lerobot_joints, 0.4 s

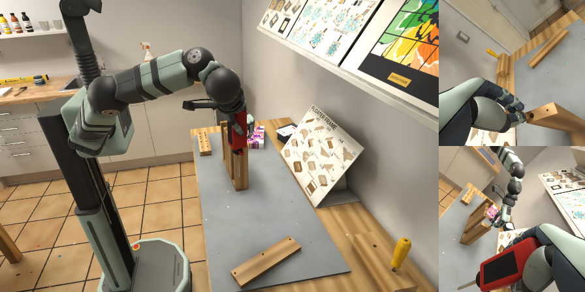R joints 146 38 27 52 56 -88 -127, 513 -352 473, 4 14 -99, 34 93 15, 25, tips -17 18 97, 17 51 103, 6 61 105, -12 60 102. L joints 106 7 81 64 53 -15 -80, 587 -68 276, 0 0 -100, -54 84 1, 2, tips 13 -32 105, 20 -46 106, 6 -48 105, -8 -34 53. Torso joints 835. Base. Camera 447 -993 816, 4 85 -53, 99 -8 -7
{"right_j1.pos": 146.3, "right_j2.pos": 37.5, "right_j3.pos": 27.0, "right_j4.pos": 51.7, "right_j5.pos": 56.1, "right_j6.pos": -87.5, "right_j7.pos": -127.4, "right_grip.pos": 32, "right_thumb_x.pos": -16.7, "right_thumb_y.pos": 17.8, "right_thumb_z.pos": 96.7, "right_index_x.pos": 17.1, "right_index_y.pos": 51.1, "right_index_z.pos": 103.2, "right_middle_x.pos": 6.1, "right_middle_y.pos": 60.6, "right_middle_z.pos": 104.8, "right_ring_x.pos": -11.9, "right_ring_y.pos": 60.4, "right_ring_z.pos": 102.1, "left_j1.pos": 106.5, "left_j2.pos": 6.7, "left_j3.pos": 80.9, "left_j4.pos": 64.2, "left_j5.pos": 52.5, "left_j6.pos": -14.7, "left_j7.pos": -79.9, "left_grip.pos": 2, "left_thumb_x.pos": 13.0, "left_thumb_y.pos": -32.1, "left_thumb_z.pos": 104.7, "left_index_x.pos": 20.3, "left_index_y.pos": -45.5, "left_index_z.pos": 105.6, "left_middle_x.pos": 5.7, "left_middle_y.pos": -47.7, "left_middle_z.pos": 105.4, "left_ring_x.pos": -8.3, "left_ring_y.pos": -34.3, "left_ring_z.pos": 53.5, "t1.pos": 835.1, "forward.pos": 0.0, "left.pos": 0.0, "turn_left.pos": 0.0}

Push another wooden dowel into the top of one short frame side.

{"right_j1.pos": 146.5, "right_j2.pos": 37.5, "right_j3.pos": 27.0, "right_j4.pos": 51.7, "right_j5.pos": 56.2, "right_j6.pos": -87.5, "right_j7.pos": -127.4, "right_grip.pos": 13, "right_thumb_x.pos": 7.7, "right_thumb_y.pos": 63.7, "right_thumb_z.pos": 79.1, "right_index_x.pos": 17.0, "right_index_y.pos": 29.9, "right_index_z.pos": 92.5, "right_middle_x.pos": 5.1, "right_middle_y.pos": 45.1, "right_middle_z.pos": 98.8, "right_ring_x.pos": -9.7, "right_ring_y.pos": 50.7, "right_ring_z.pos": 99.4, "left_j1.pos": 106.1, "left_j2.pos": 6.5, "left_j3.pos": 80.8, "left_j4.pos": 64.6, "left_j5.pos": 52.2, "left_j6.pos": -14.1, "left_j7.pos": -79.6, "left_grip.pos": 0, "left_thumb_x.pos": 13.1, "left_thumb_y.pos": -33.5, "left_thumb_z.pos": 104.3, "left_index_x.pos": 20.1, "left_index_y.pos": -45.1, "left_index_z.pos": 105.5, "left_middle_x.pos": 5.5, "left_middle_y.pos": -46.0, "left_middle_z.pos": 104.2, "left_ring_x.pos": -8.3, "left_ring_y.pos": -34.3, "left_ring_z.pos": 53.6, "t1.pos": 835.2, "forward.pos": 0.0, "left.pos": 0.0, "turn_left.pos": 0.0}
